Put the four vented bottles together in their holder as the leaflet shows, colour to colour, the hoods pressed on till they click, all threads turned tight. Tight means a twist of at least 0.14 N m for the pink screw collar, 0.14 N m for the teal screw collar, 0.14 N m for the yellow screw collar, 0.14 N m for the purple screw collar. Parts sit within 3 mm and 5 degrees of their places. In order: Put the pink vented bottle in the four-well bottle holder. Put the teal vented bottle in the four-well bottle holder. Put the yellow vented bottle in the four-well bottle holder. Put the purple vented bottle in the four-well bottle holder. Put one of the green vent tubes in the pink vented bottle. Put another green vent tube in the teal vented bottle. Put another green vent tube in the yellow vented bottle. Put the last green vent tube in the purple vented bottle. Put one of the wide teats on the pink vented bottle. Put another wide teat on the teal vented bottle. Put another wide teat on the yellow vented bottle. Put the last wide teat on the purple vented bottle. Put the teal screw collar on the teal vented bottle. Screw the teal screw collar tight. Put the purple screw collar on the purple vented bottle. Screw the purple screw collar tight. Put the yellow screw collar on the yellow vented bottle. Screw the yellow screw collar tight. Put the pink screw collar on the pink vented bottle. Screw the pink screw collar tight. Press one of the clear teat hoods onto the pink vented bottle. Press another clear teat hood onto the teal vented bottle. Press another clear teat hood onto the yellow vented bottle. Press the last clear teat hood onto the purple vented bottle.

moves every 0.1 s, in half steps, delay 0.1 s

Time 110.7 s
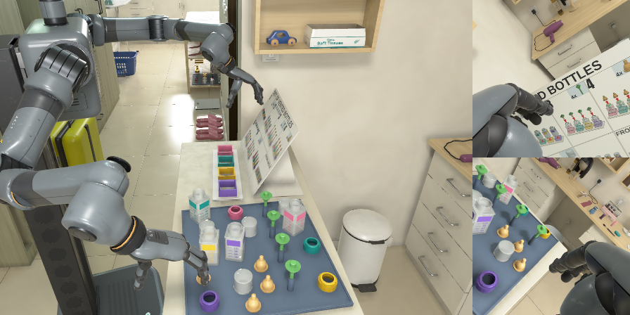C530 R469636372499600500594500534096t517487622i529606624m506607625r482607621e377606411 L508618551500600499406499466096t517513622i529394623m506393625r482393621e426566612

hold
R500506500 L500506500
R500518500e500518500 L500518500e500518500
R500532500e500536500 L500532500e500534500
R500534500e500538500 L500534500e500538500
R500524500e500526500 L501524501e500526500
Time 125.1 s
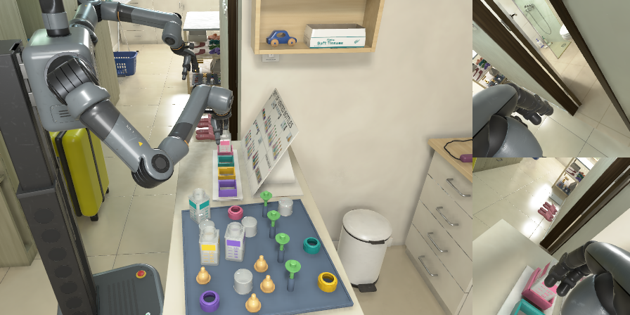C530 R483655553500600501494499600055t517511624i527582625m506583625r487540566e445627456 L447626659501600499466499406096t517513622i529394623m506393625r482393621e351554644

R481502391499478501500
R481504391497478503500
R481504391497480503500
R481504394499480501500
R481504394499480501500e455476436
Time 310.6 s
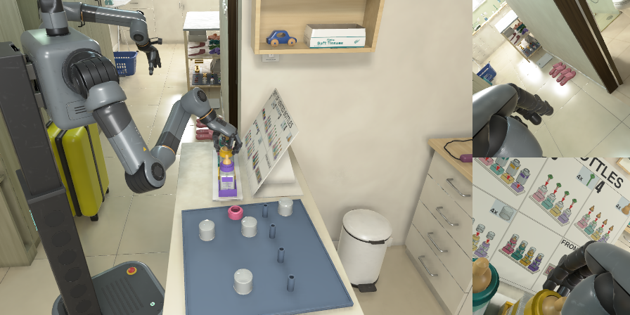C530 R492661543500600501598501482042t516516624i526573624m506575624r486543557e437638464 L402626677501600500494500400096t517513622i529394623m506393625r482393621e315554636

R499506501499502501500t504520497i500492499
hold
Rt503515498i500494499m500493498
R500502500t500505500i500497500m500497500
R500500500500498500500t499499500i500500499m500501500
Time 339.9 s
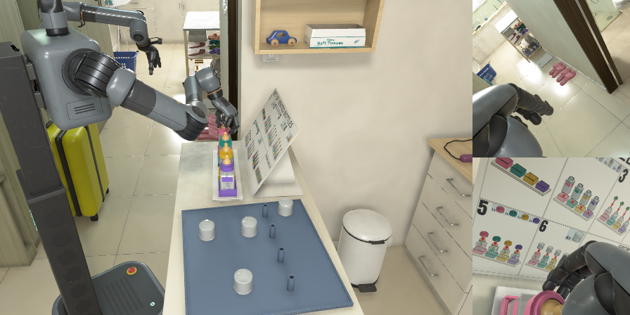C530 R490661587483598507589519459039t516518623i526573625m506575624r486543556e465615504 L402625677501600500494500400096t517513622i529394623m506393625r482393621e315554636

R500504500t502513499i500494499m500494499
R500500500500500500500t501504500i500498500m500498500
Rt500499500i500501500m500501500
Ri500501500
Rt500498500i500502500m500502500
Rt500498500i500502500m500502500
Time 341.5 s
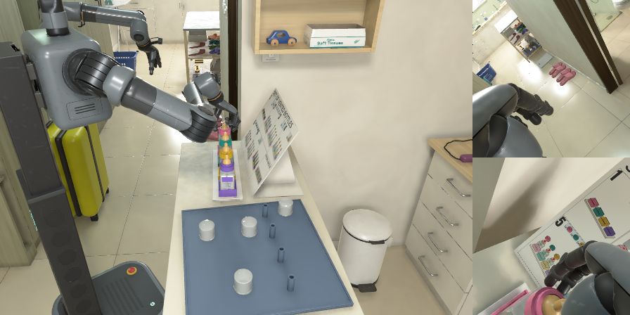C530 R489661587488599490585515551056t517510624i527583625m506583625r487540566e473609489 L402625677501600499494500400096t517513622i529394623m506393625r482393621e315554636

R497500500501402501500
R499498501501404501500
R500498500501408501500 L499500501
R500498500501414501500
R501498499501416501500
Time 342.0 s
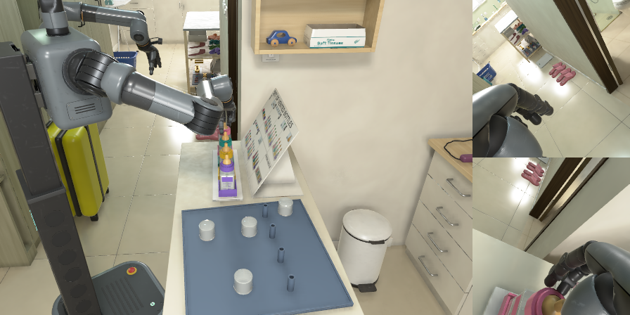C530 R489661586499599484513516598056t517510624i527583625m506583625r487540566e478600481 L402626677501600500494500400096t517513622i529394623m506393625r482393621e315554636

R501498499501418501500
R500498500500416503500
R499498501500414503500
R501498501500410500500
R501498501500406500500
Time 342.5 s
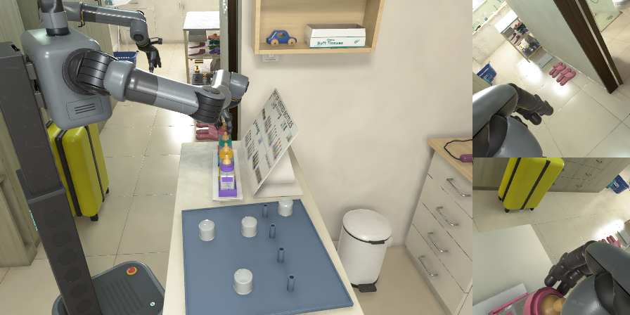C530 R489661586509599488438515577056t517510624i527583625m506583625r487540566e480595490 L402626677501600500494500400096t517513622i529394623m506393625r482393621e315554636

R500498500499402501500
R499498499499406501500
R499498499499424501500
R500498500497446500500e488486548
R500498500499470499500
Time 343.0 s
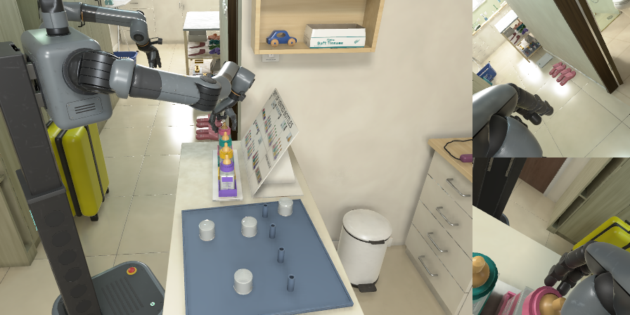C530 R489660586513599499401513507056t517510624i527583625m506583625r487540566e476593508 L402626678501600500495500400096t517513622i529394623m506393625r482393621e315554636

hold
R500500497 L503498497
hold
Rt500503500i500498500m500497500 L500500500
R500504500t500505500i500496500m500495500
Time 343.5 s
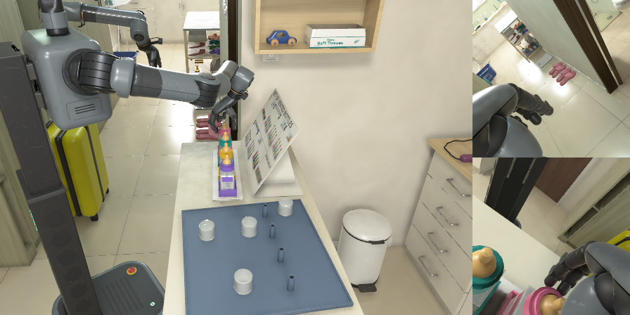C530 R490660586514599499401514499056t517511624i527583625m506583625r487540566e476592511 L403625677501600500494500400096t517513622i529394623m506393625r482393621e315554636

R497506500i500496500m500495500 L497500500
R496504501t500504500i500495500m500495500
R497502500t500504500i500495500m500495500
Rt500499500i499494500m500499500
Rt500505499i500498499m500498499
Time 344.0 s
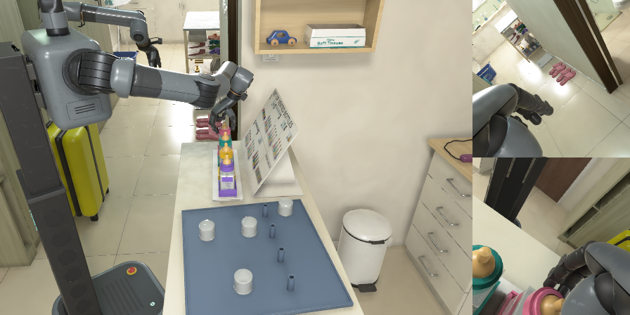C530 R489661586514599499401514499046t517514624i526577625m506577625r487540566e476592511 L402626677501600500494500400096t517513622i529394623m506393625r482393621e315554636

R500500500t501514498i500495499m500495498r500500498
R500500500499504501500t502523496i499491498m500491497r500500497
R499500501499524501500t502523496i499489498m500490498r500500497 L500500500
R499500501500548500500t502523496i499488498m500489498r500500497
R500500500501572499500r500500497
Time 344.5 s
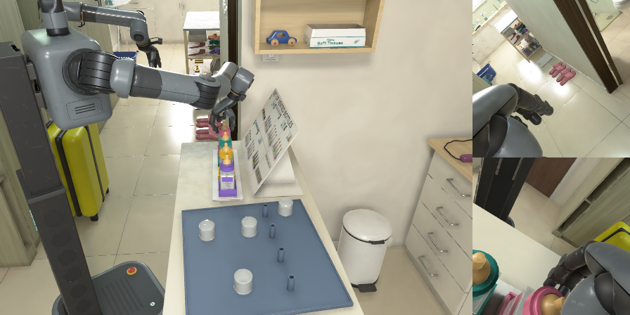C530 R489661587513599497402514512043t517517623i526576625m506576624r487540563e476593510 L402626677501600499494499400096t517513622i529394623m506393625r482393621e315554636

R500502500501590499500i499488498m500489497r500500497e518506430
R501502501500596500500r500500497
R500502503500598500500
R500502503501596499500r500501498
R501502501501590499500
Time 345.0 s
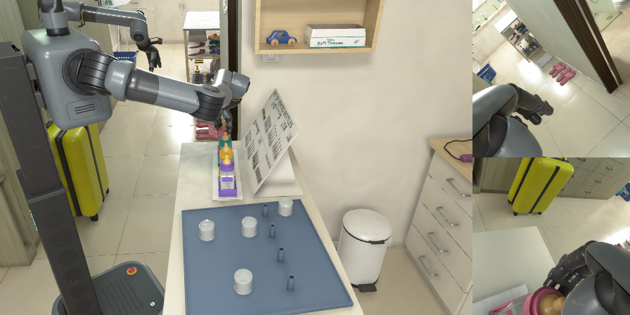C530 R489661587507599486446516582043t516516624i526576625m506575624r487540559e480595493 L402626677501600499494500400096t517513622i529394623m506393625r482393621e315554636

R500502500500584500500
R500502500500582500500r500501498
R501504501501586499500
R501504501501590499500
R500504500499592499500e487532504
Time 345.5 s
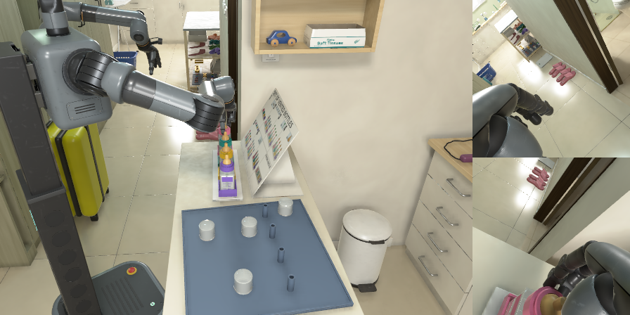C530 R489662587496599485524515596043t516516623i526576625m506575624r487542556e479598482 L402626677501600499494500400096t517513622i529394623m506393625r482393621e315554636

R500504500499596499500
R503504500499598499500
R503504500499598499500
R501504499499600499500e478532555
R499504499497600500500
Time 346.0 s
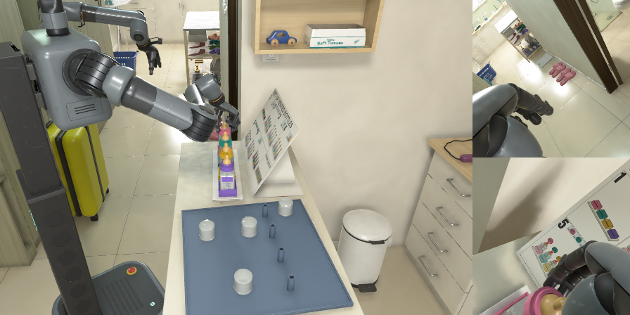C530 R490662587487599494591515538043t516516623i526576625m506575624r487542556e474608487 L402626677501600500494500400096t517513622i529394623m506393625r482393621e315554636

R500504497497600500500
R499504499497596500500t504523495r500501500e468524567
R499504499497580500500
R499504499497556500500
R499504499497530500500
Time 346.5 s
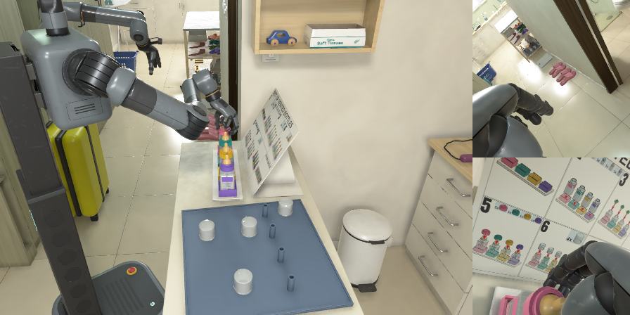C530 R490662587487599505589514457043t517516624i526576625m506575624r486543556e466615503 L402626677501600500494500400096t517513622i529394623m506393625r482393621e315554636

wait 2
R499502501t502518497i499491499m500492499
R500500500500500500500t501506500i500497500m500497500
Rt500499500i500501500m500501500
Rt500499500i500501500
Rt500499500i500502500m500502500
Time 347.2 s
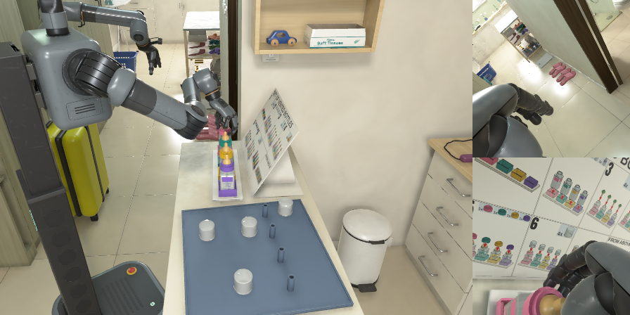C530 R490662587489599506585513450046t517514624i526577625m506576624r486543556e465616506 L402626677501600499494500400096t517513622i529394623m506393625r482393621e315554636

Rt500498500i500502500m500502500
Rt500495500i500505500m500506500r500499502
R500500500500496500500t500496500r500499505 L501500499
R499496501500476500500t500498500r500499505
R497494503500452500500r500499505
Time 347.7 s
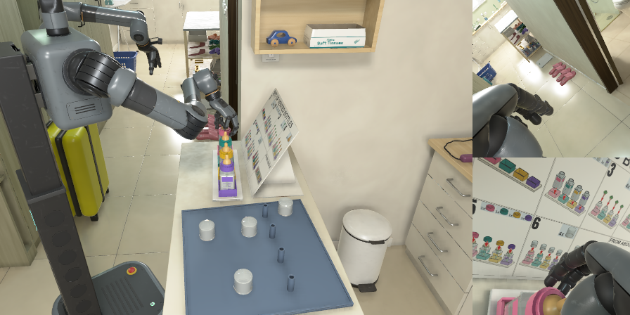C530 R490662587488599505587513453056t517510624i527582625m506583624r487542560e465616506 L402626677501600499495499400096t517513622i529394623m506393625r482393621e315554636

R496494501499428501500t500501500r500499505e529480452
R497498500500410503500r500499504
R499500499501404501500r500499503
R499500499501402501500e528468434
R497500500501400501500
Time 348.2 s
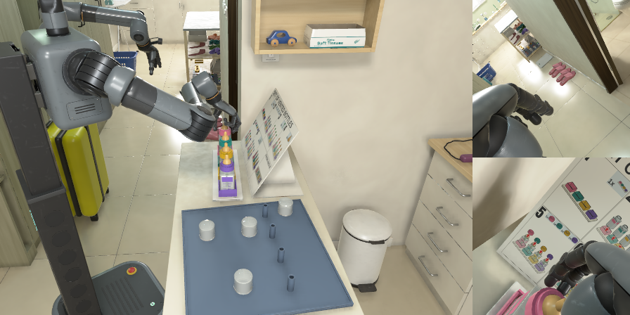C530 R489661587487599494595514527056t517511624i527583625m506583624r487540566e472611493 L402626677501600499494500400096t517513622i529394623m506393625r482393621e315554636

R497498500501400501500
R497500500501402501500 L499500501
R499498501501402501500
R500498500501406501500e520454492
R501498499501410501500
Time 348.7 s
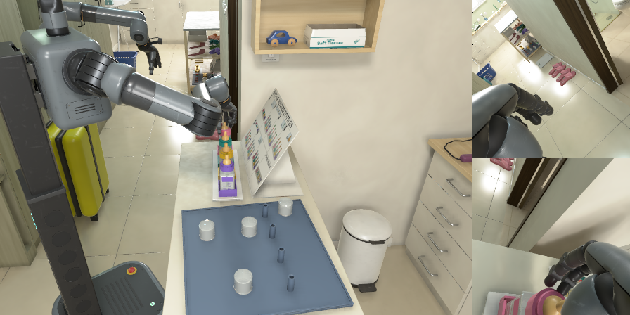C530 R489661586496599485533516593056t517511624i527583625m506583624r487540566e478601482 L402626677501600500494500400096t517513622i529394623m506393625r482393621e315554636

R501498499501414501500
R500500500500418503500
R500498500500416503500
R500498500501414501500
R499498501501408501500
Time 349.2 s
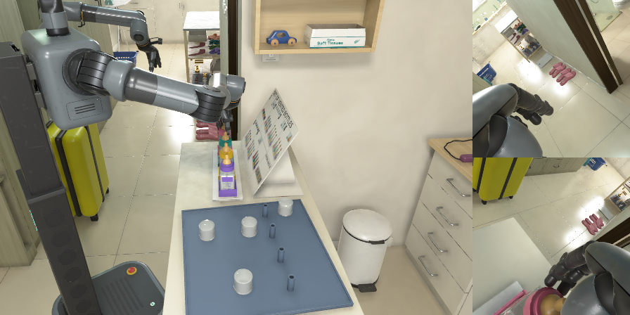C530 R489661586507599487454515588056t517511624i527583625m506583624r487540566e481593487 L402626677501600500494500400096t517513622i529394623m506393625r482393621e315554636

R500498500499404501500
R500498500499402501500
R500498500499404501500
R500500500499422501500
R499500499499444499500
